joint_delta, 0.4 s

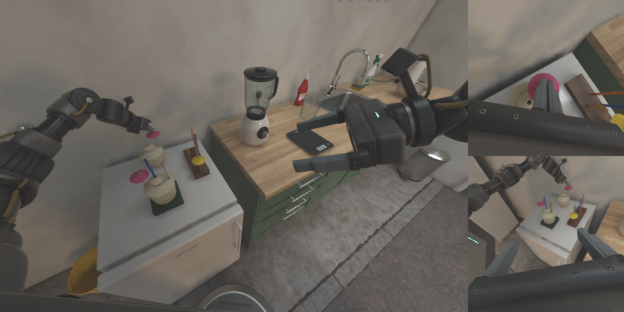R joints 118 60 -79 144 -38 13 -54, 368 -109 453, 23 84 -50, 97 -26 0, 110. L joints 74 49 -56 67 -65 -19 -95, 735 451 207, 63 -10 -77, -16 -99 0, 2. Torso joints 792. Camera 132 5 641, 71 5 -70, 7 -100 0

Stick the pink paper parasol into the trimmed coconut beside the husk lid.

L488500498500515500494498
